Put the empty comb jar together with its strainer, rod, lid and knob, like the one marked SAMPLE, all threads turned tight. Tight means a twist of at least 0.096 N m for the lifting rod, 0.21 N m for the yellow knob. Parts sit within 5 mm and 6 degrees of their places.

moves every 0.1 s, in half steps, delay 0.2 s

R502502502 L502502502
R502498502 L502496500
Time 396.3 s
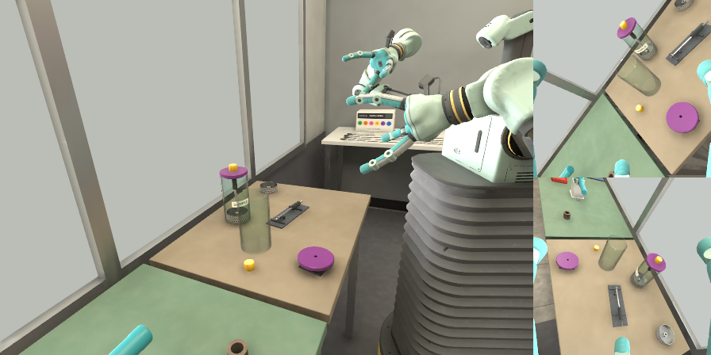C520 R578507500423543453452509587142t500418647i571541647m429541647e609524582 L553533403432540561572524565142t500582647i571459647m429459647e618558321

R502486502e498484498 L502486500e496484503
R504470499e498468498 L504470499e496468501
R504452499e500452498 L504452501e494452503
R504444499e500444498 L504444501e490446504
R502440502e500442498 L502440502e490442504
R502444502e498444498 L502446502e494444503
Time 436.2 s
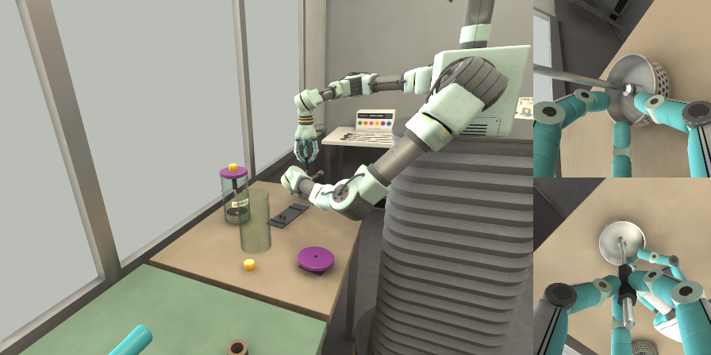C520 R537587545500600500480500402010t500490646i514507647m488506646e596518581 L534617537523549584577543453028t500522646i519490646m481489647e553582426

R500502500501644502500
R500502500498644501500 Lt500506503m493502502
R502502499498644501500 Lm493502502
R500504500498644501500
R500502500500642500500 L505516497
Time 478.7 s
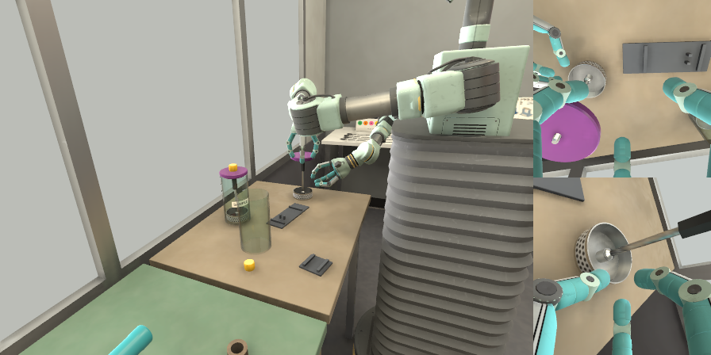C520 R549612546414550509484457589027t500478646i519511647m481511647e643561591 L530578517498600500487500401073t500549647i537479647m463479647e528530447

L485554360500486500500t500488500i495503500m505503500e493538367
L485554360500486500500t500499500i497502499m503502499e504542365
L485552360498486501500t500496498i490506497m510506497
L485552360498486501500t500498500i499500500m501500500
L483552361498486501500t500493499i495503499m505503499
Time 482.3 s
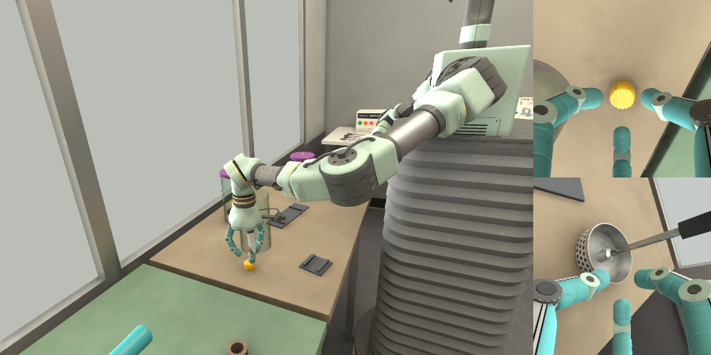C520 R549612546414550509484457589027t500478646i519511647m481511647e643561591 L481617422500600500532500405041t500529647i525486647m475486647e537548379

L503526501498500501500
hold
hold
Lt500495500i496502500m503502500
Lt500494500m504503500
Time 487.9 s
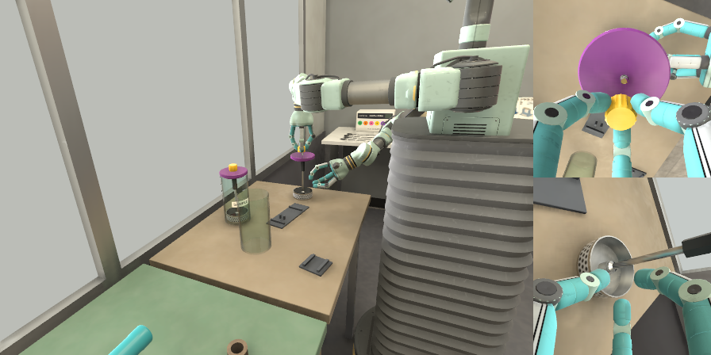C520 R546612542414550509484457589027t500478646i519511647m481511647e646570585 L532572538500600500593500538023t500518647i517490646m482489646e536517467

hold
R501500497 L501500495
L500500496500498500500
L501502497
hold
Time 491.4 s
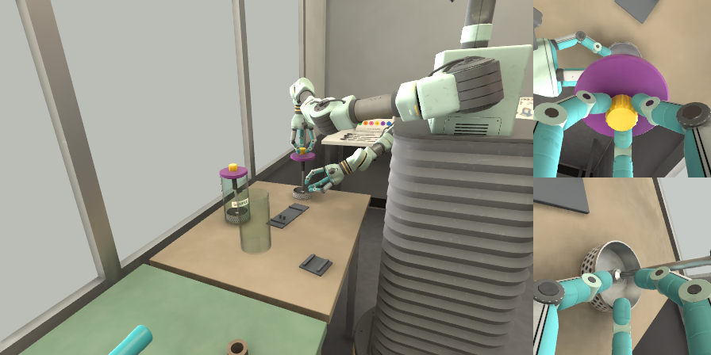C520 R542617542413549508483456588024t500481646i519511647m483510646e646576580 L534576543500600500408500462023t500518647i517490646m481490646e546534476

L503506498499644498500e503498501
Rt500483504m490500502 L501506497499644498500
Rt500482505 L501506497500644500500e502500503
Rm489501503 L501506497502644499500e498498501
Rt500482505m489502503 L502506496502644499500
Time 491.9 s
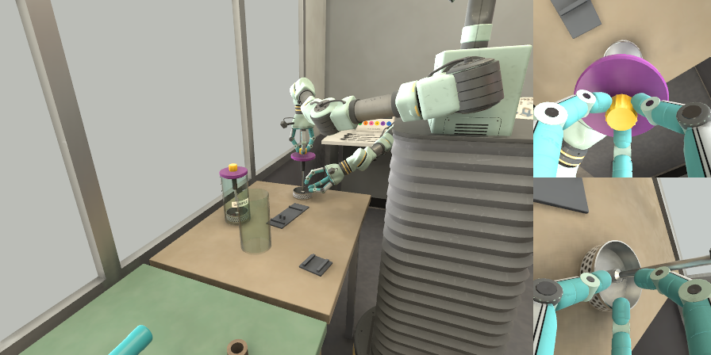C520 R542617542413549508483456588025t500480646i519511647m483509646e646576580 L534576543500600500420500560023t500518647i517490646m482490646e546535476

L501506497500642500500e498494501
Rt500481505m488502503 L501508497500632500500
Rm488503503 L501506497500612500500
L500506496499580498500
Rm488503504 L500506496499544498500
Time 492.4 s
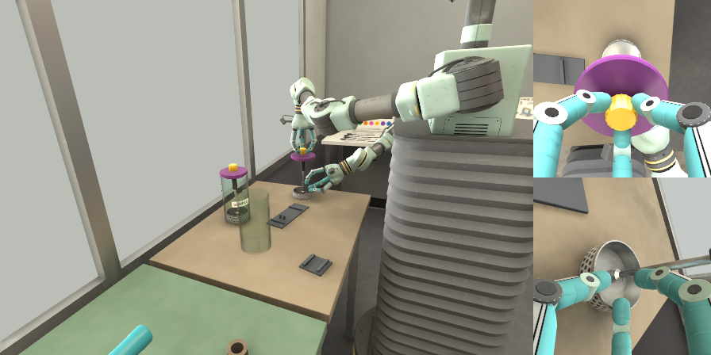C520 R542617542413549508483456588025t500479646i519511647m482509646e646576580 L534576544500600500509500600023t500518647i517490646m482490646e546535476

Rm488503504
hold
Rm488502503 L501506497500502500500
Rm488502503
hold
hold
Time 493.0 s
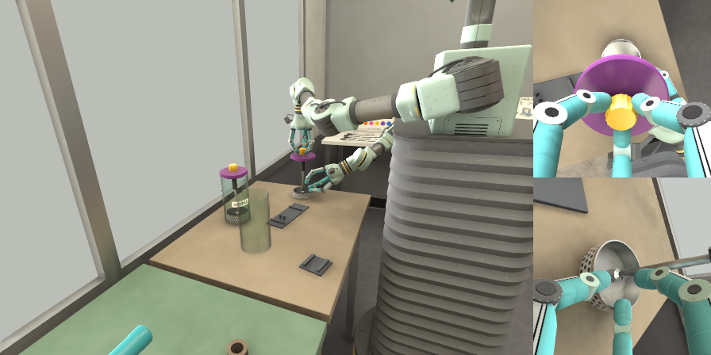C520 R542617542413549508483456588027t500479646i519511647m481511647e646576580 L534576543500600500536500593023t500518647i517490646m482490646e547536476

L499502498500500500500
Rm487502503
Rt500482505
hold
Lt499487494i487508493m514509493
L501504495498482501500t500494497i494504497m506504497
L501506495498456501500t500501500i501500500m499500500
L501506495498420501500t500502500i501499500m498499500
Rm487501502 L500506496500390500500t500503500i501498500m497499500
L500504496500370500500t500503500i502497500m496498500
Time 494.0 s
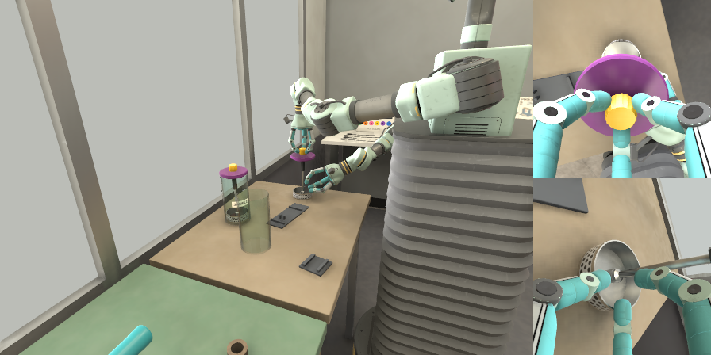C520 R542617542413549508483456588027t500479646i519511647m481511647e646576580 L534576543500600500527500596025t500519647i519491646m482489646e547535476

L498502497500362500500t500503500m498499500
L498502497500358500500
L499500498500358500500i499500499
Rm488500503 L501502497500358500500t500500499i499500500
L501500497500358500500
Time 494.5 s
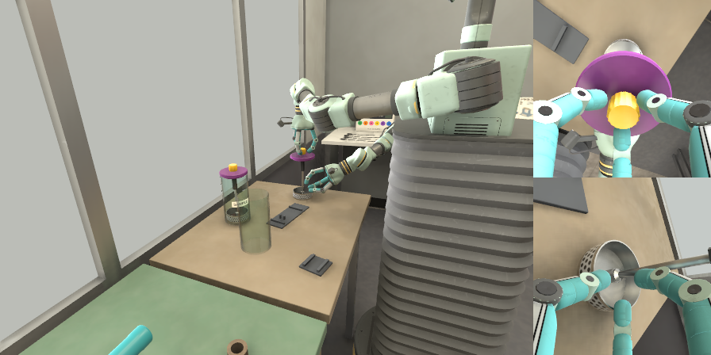C520 R541617542413549508483456588027t500479646i519511647m480512646e646576580 L534577543500600499441500581034t500525647i522488646m478487646e544531475

L500502496500358500500t500499500
R505526497 L498500497500358500500
Rt500483505 L499500498500360500500
L501500497500360500500t500501500
Rm489500503 L501502497501360502500
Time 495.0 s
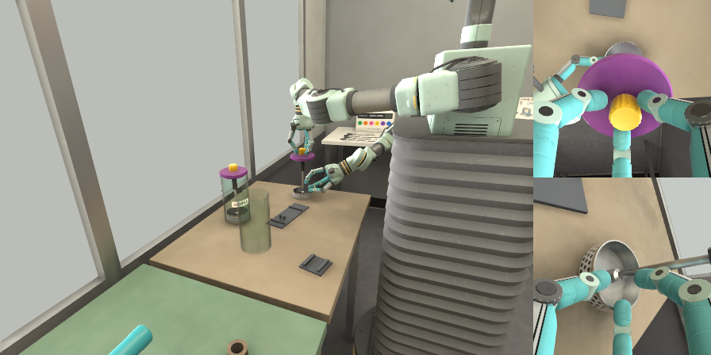C520 R541617542413549508483456588028t500479646i519511647m480512647e646576580 L534577543500600499401500489033t500524647i521488646m478487646e542526474

Rt500483504m489499503 L501502497501358502500i501500500
L499502498500358500500
Rt500484504 L499500498500358500500
L498500497500358500500
Rm489499502 L501500497500358500500
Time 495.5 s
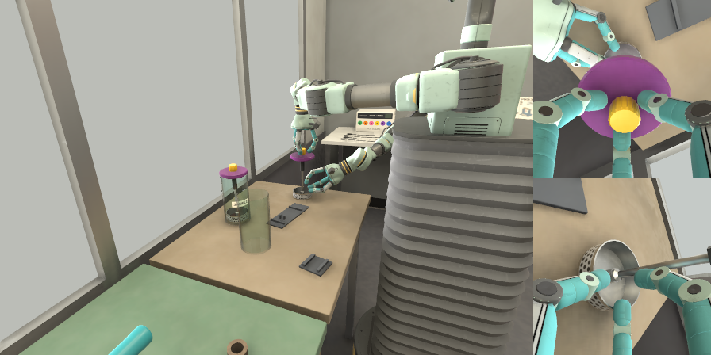C520 R541617542413549508483456588028t500478646i519511647m481511647e646576580 L534577543499600500459499409034t500525647i522488646m478487646e541520473

L501502497500358500500
L501502497500360500500
Rt500485504 L499502498500360500500
L499502498501360502500
L499502498501358502500
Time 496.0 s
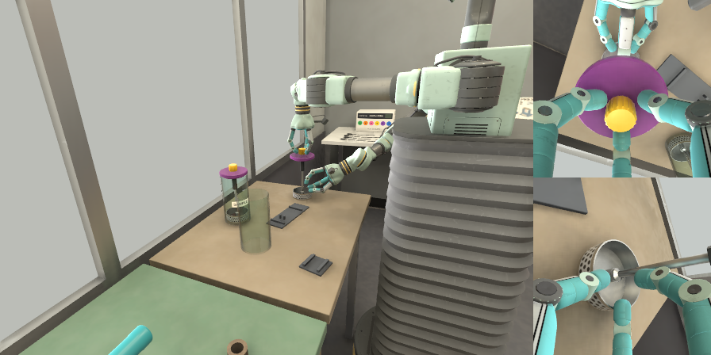C520 R541617542413549508483456588028t500478646i519511647m481511647e646576580 L534577543500600499558499419034t500525647i522488646m478487646e541514473

L501502497501360502500t500498500i499500500m501501500
Rm490499502 L501502497500374500500t500494500i496502500m504502500
Rt500486503 L501502497500394500500m504502500
L499502498500430500500t500494500i500499500m504502500
Rm490498501 Lt500494500m500501500
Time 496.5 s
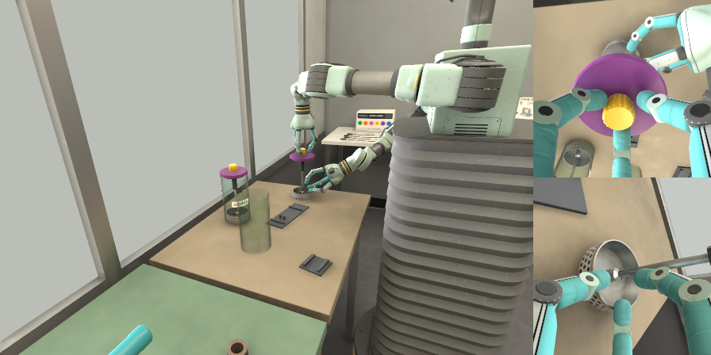C520 R541617542413548508484456588028t500478646i519511647m481511647e646576580 L534577543500600499600500508032t500523647i521488647m479488646e541508474

L500502496500506500500t500497500m499500500
L501502497500542500500t500496498i493504498m506504498
Rt500487504m491498502 L500502496500580500500t500492495i486508494m513508494
Rt500498501i496498498m501497499 L499502498500612500500t500488493i483510492m516510492
Rt500504499i492495496m507495497 L501502497501632497500t500491496i489507495m511506495
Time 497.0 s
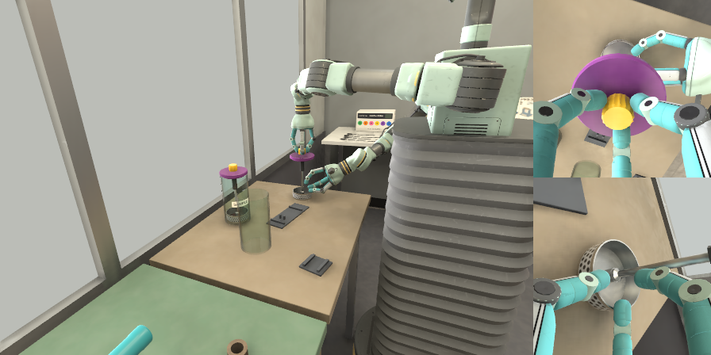C520 R541617542413548508483456588028t500478646i519511647m481511646e646576580 L534576543500600499596500529027t500518647i521488647m481489647e542506474

Rt500506498i490495496m509494496 L501502497501642497500
Rt500502500i494497498 L501502497500644500500
Ri499500500m501498500 L501502497500644500500t500491496i489508495m512505495
Rt500495503i503502502m497501502 L502502499500644500500t500490495i488509494m514506493
Rt500494503i505503502m495502502 L501502497499644498500t500488494i486510493m516507492
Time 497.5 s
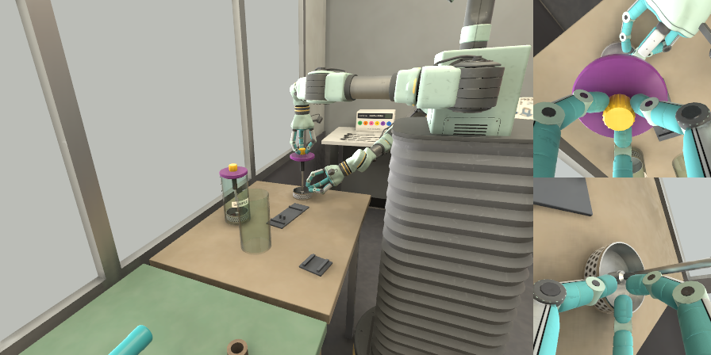C520 R541618541413549507483457589009t500487642i510506643m489507643e646576580 L534577543500600500581500442024t500517646i519488646m482491646e540513473

Rt500493504m494502503 L501502497500644500500t500487494
Ri504502501 L501502497500644500500t500488495
Rt500492503m494502502 L502502499500644500500m515507493
Rt500492503i502501501m494502502 L501502497499644498500t500488494i485511492m516508492
L502502499499644498500
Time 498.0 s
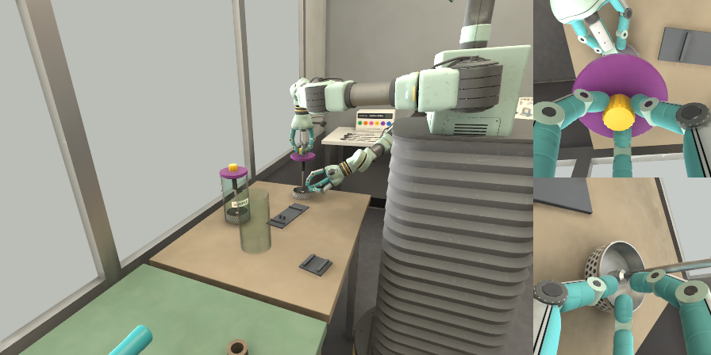C520 R542618542413549507483457589013t500487643i515509645m489508644e647576580 L534577543500600500488500401023t500517646i519489646m482490646e541520473

Ri501501501 L501502497500644500500t500489494i487509493m514507493
L501502497500644500500t500488494i485510492m515508492
L501502497500644500500t500490495i488509494m512506494
Ri501500500m494501502 L501502497499644498500t500491496
L501504497499644498500
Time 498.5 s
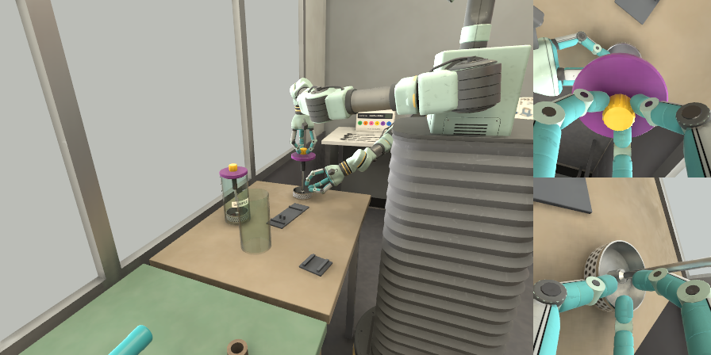C520 R542618542413549507483457589016t500486643i517510646m488509644e646576580 L534577543500600500408500462023t500517646i519489646m482490646e542526474

L501504497500644500500t500492496i490508495m511505495
L501504497500642500500t500491496i489509495m512506495
L500502496500642500500t500489495i487510493m514507493
L500502496499644498500t500487494i485510492m516508492
L500502496500644500500
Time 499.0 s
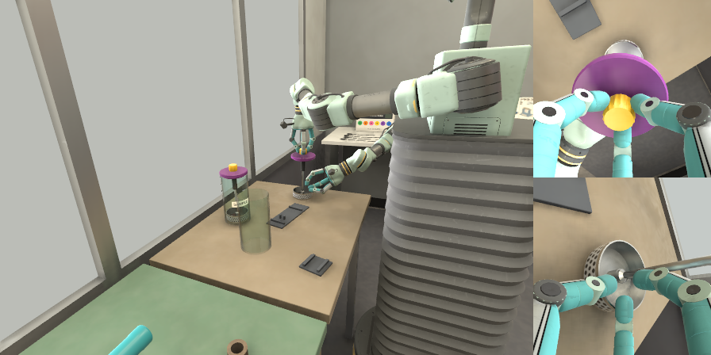C520 R542618542413549507483457589017t500486643i518510646m488510644e646576580 L534577543500600499421500562024t500518646i519489646m482490646e544531475

L501502497500644500500
L500502496500628500500
L500502496500608500500
L500502496500572500500
L501502497500538500500
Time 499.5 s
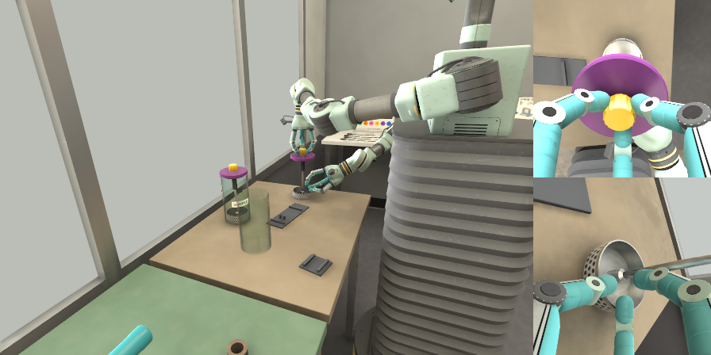C520 R541618542413549507483457589017t500486643i518510646m488510644e646576580 L534577543500600499514501599023t500517646i519490646m482491646e546535476

hold
hold
hold
L500502496500474500500t500492497i490507496m510505496
L500502496500444500500t500498499i498502499m503501499
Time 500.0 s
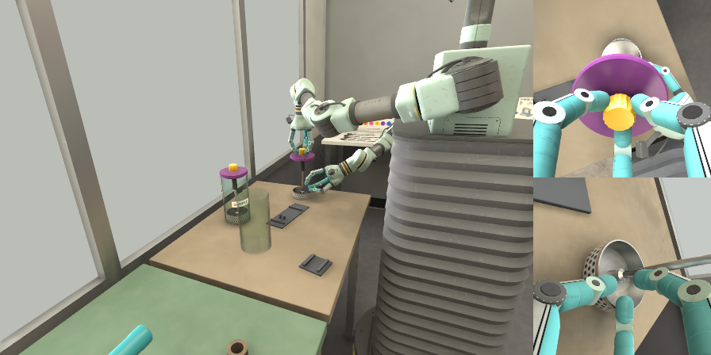C520 R541618542413549507483457589018t500486643i518510646m487510644e646576580 L534577543500600500544501590023t500518646i519490646m482491646e547536476

L500502496500406500500t500501500i501499500m499500500
L501502497500378500500t500502500i501498500m497499500
L500502496500362500500t500503500i502497500m496498500
L500502496500356500500t500502499
L500502496500356500500m499499500
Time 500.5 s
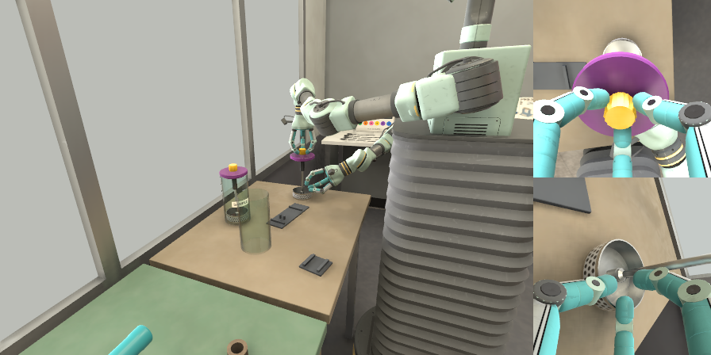C520 R541618542413549508483457588018t500486643i518510646m487510644e646576580 L534577543500600499502501600028t500520647i522490646m481490646e546534476

L501500497501356502500i499500500
L501500497501356502500
L501500497500358500500
L500500496500358500500
L500500496500358500500
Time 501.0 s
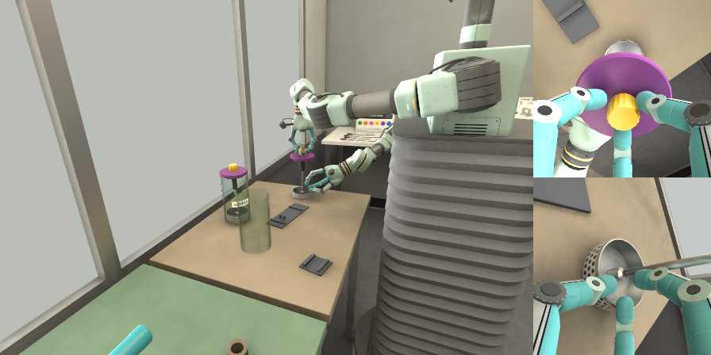C520 R541618542413549508483457588018t500486643i518510646m487511645e646576580 L534577543500600499414500550032t500523646i522488646m479488646e543529474

L501500497500356500500
L501502497500356500500
L501502497500356500500m500501500
L501502497501356502500
L500500496501356502500
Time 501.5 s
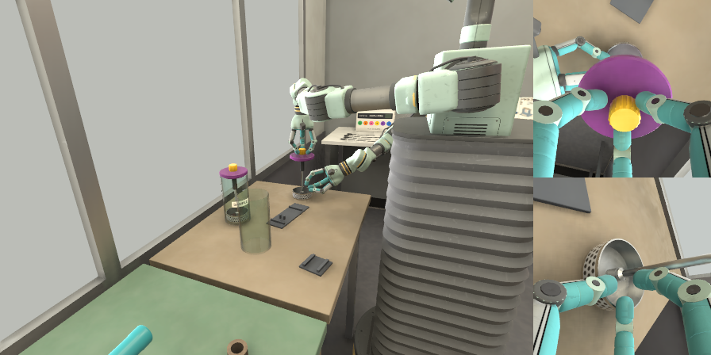C520 R541618542413549508483457588018t500486643i518510646m487511645e646576580 L533577543500600499414500450032t500523646i522488646m479488646e541524473

L500500496500356500500
L500502496500358500500
L499502498500358500500m500502499
L501502497500358500500
L501500497500356500500m500501500
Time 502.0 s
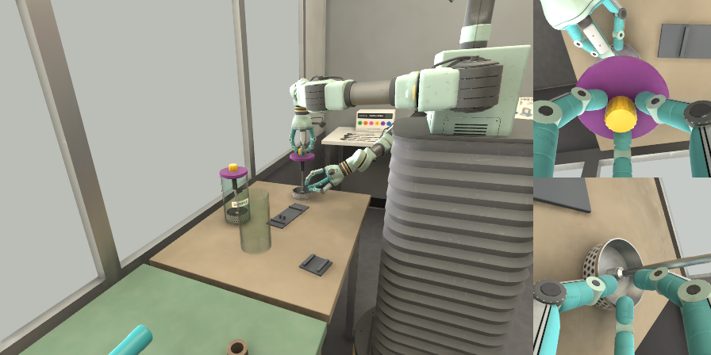C520 R541618542413549508483457588018t500486643i518510646m487511645e646576580 L533577542500600499502499400032t500523646i522488646m478488646e540518473

L501502497501356502500m500499500
L501500497501356502500t500502501
L501502497501358502500t500502500
L501500497500360500500t500497500i496501500m503500500
L501502497500378500500i499499500m503501501
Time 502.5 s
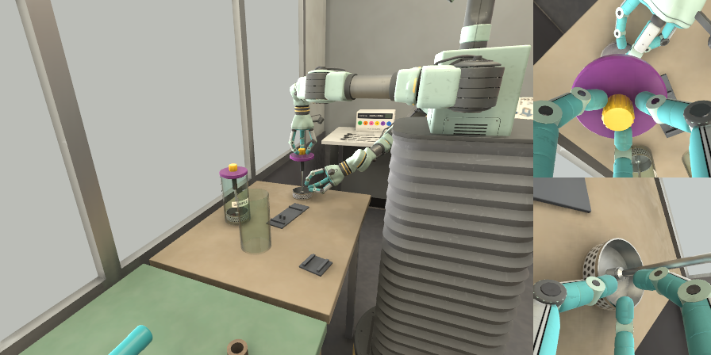C520 R541618542413549508483456588018t500486643i518510646m487511645e646576580 L533577543500600499588500452032t500523646i522488646m478489646e540511473

L501500497500402500500m503501501
L501502497500440500500t500496501m504502501
L501502497500476500500t500501501m505503500
L501502497500518500500m505503500
L501502497500554500500t500499499m501501499
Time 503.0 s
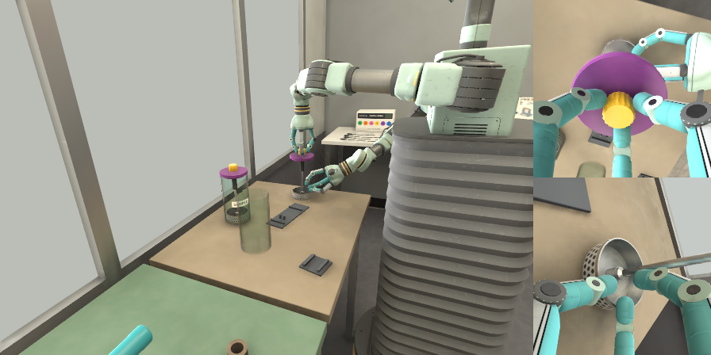C520 R541618542413549508483456588018t500486643i518510646m487511645e646576580 L533577543500600499594500533028t500520647i522488647m482489647e541506474

L501502497502592499500t500493497i493504497m507503496
L501502497502618499500t500490496i490506495m510505494
L501502497502636499500t500492497i491507496m509504495
L501502497500642500500t500492497i490508496m510504495
L501502497500644500500t500491497i489509495m512505495
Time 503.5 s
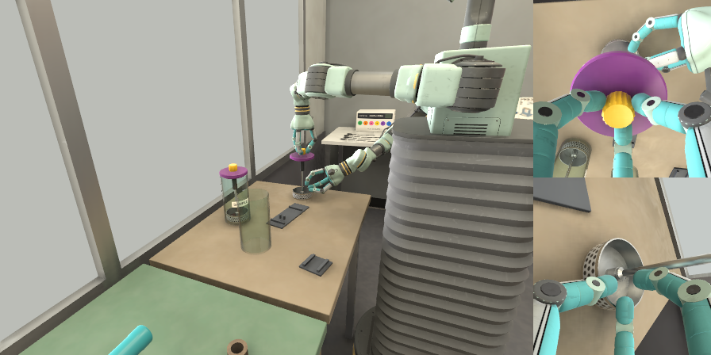C520 R541618542413549508483456588018t500486643i518510646m486511645e646576580 L533577543500600500600500492024t500518646i521487646m484492646e541509473

L501502497500644500500t500490496i488509494m513505494
L501502497500644500500
L501502497500644500500t500489495i486510493m514505493
L501502497500644500500i486511493m515506493
L499502498500644500500t500488494i485512492m516506492
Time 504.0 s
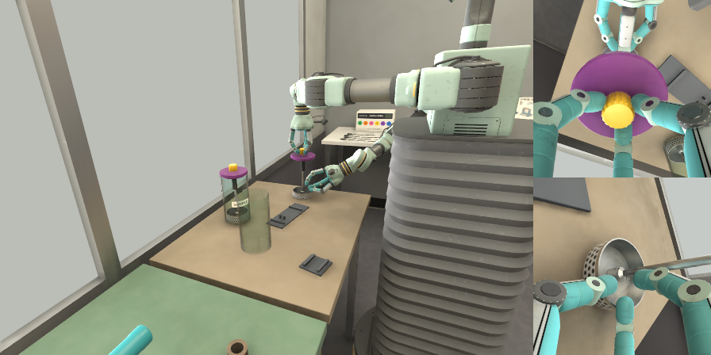C520 R542618542413549508483456588018t500486643i518510646m487511645e647576580 L533577542500600500543500410023t500518646i520486646m485493646e540516472

L502502499499644498500i484512492m516507492
L501504497500644500500
L501502497500644500500
L500504496500644500500
L500504496500644500500
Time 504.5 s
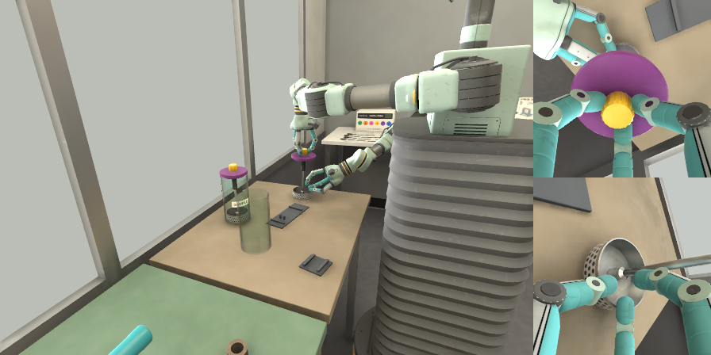C520 R542618542413549508483456588018t500486643i518510646m487511644e647576580 L533577543500600500442500419023t500517646i521486646m485493646e541523473

L501504497500644500500
L501502497500644500500
L501504497500644500500
L500504496500644500500i484513491m516506492
L500504496500644500500
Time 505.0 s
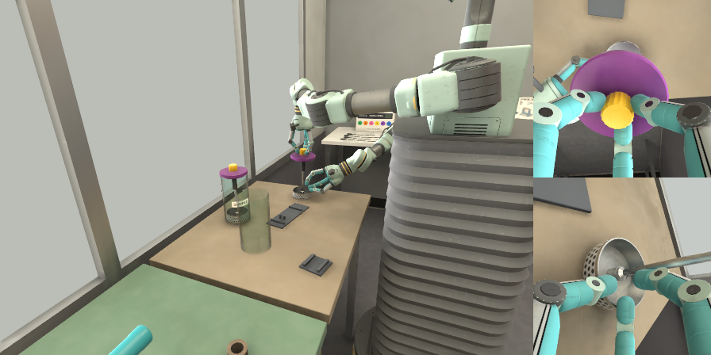C520 R542618542413549508483456588018t500486643i518510646m487511644e646576580 L533577543500600500401500511023t500517646i520486646m485493646e542528473

L500502496500644500500
L500502496500644500500
L497502495498644501500
L497502495498640501500
L497502495500622500500
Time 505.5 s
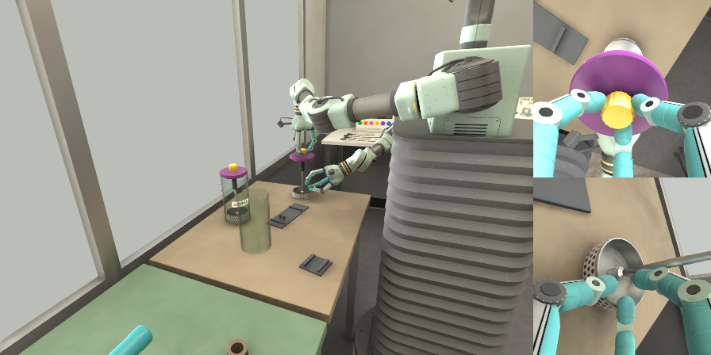C520 R541618542413549508483456588018t500486643i518510646m487511644e646576580 L534577543500600500461500592023t500517646i520487646m485493646e544533475

L497502495500598500500m517505492
L497502495500560500500
hold
hold
hold
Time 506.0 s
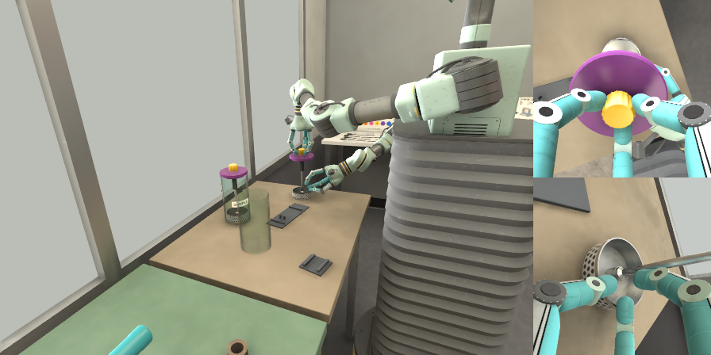C520 R541618542413549508483456588018t500486643i518510646m487511645e646576580 L534577543500600500543500590023t500518646i521487646m486493646e547536476

L500500496
hold
hold
L498500497500474500500t500490496i487508494m512503494
L498500497500444500500t500497499i496503499m504501499
L497500495500406500500t500501500i500499500m499500500
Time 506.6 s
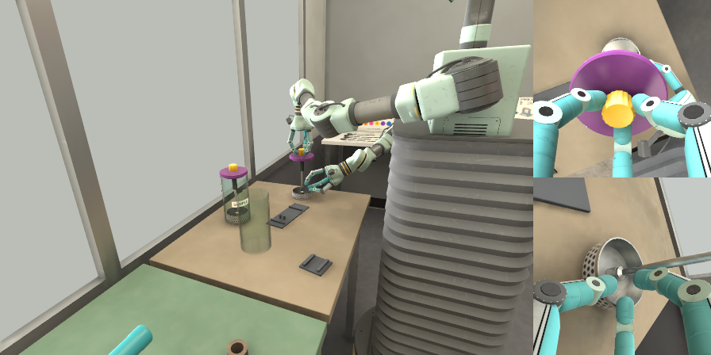C520 R541618542413549508483456588018t500486643i518510646m487511645e646576580 L534577543500600500546500589023t500518646i521488646m486493646e547537476

L499500494499378503500t500502500i501498500m498500500
L499502494499360503500t500503500i502498500m497499500
L497502495499354503500i502498500m497498500e492480498
L498502497500352500500t500501499i501499500
L496502498500352500500i498501500
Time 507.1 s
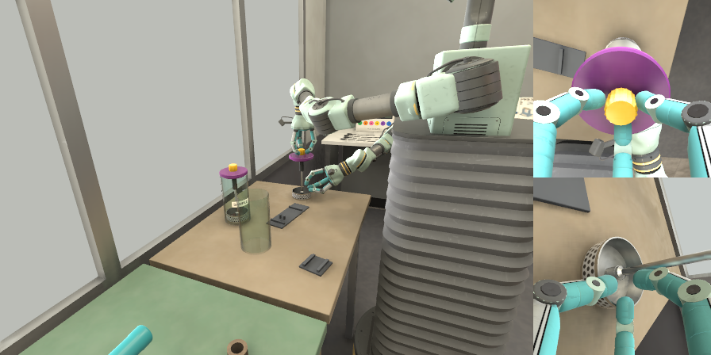C520 R541618542413549508483456588018t500486643i518510646m486511645e646576580 L534577543500600499473500596030t500523647i523486647m484492646e545534475

L499500498500354500500t500499499i497502500
L498500497500356500500
L500500496501356502500
L498500497501356502500
L501500497500356500500t500498499
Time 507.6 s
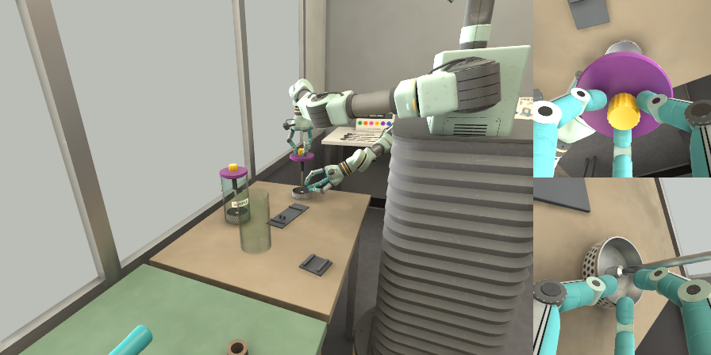C520 R541618542413549508483456588018t500486643i518510646m486511645e646576580 L533577543500600499403500522031t500524646i522487647m482489646e543529474

L499502498500356500500
L499502498500356500500m501502499
L498502497500356500500m501503499
L500500496500356500500
L500500496500356500500t500500501
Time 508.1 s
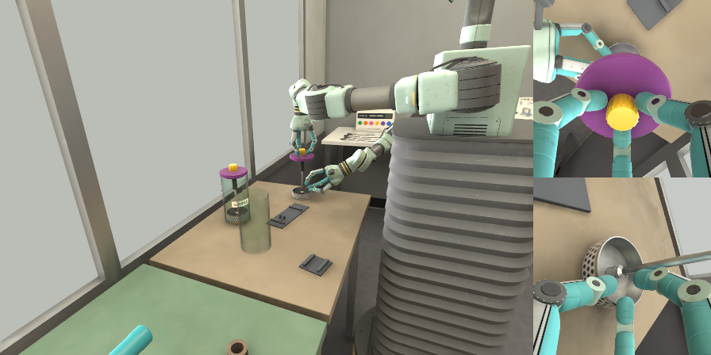C520 R541618542413549508483456588018t500487643i518510646m486512645e646576580 L533577543500600499433499426030t500523645i521488647m481489646e541524473

L501500497500356500500
L501502497500356500500
L501502497500356500500m501501499
L501502497500356500500
L501500497501356502500m501500500
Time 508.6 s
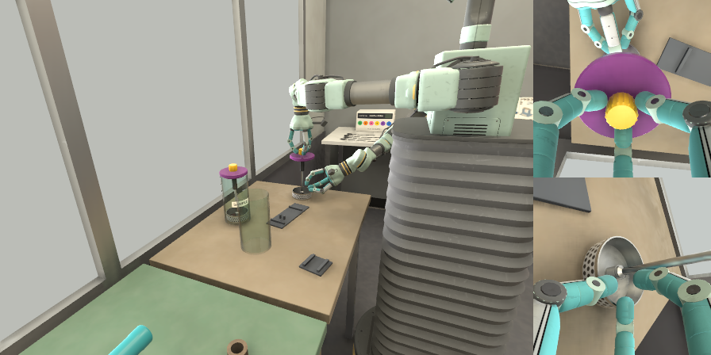C520 R541618542413549508483456588018t500487643i518510646m486511645e646576580 L533577543500600499532499405029t500523646i521488647m482491646e540518473

L501502497501356502500
L501500497500356500500
L501502497500360500500t500496500i497502500m499498501
L502500499500378500500i496503500
L502502499500402500500t500495500i496503500
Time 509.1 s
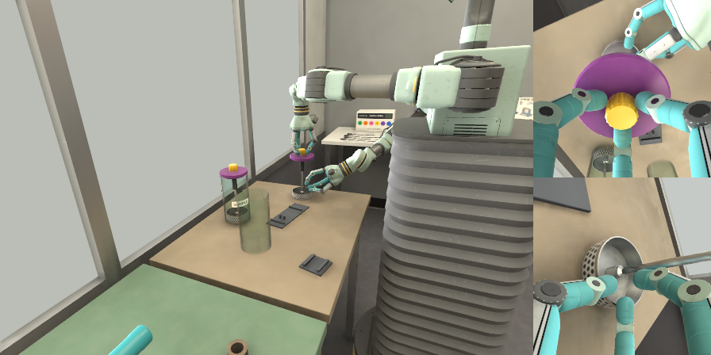C520 R541618542413549508483456588018t500487643i518510646m486511645e646576580 L533577543500600500598500482029t500523646i521488647m482490646e540511473

L501502497500440500500t500498499i497501499m503502499
L500502496500476500500t500494497i490504496m510507496
L500502496500518500500t500489495i484507492m516510492
L501502497500552500500i485506493m513508493
L501502497500590500500t500492496i488505494m510506495
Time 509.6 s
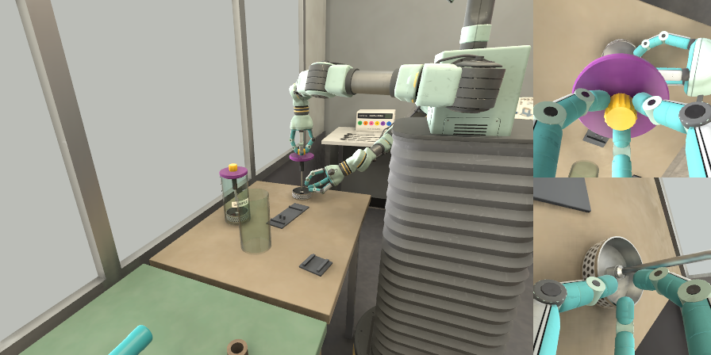C520 R541618542413549508483456588018t500487643i518510646m486511645e646576580 L533577543500600499594500535025t500520646i519490647m483490646e541508474

L501500497500620500500i490506495m511505495
L500500496502636499500
L500502496502642499500
L498502497500644500500t500491496m513505494
L501502497500644500500t500490496i488508494m514505493
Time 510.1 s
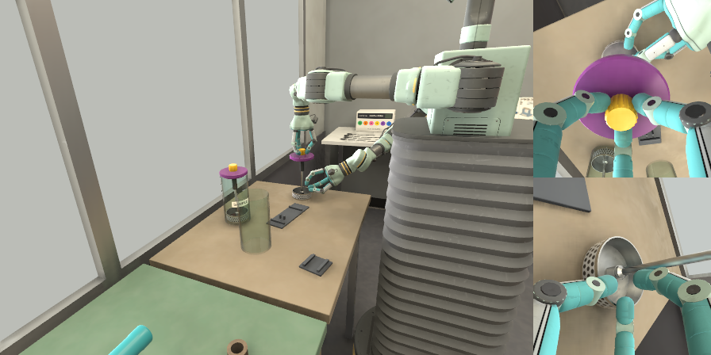C520 R541618542413549508483456588018t500486643i518510646m486511645e646576580 L533577543500600500593500463024t500519646i518489646m482491646e541512473

L501500497500644500500t500489495i486509492m516506492
L501500497499644498500t500488495i485509492m516507492
L501500497500644500500t500490496i487508493m514506493
L502500499500644500500t500489495i485509492m516507492
L501502497500644500500
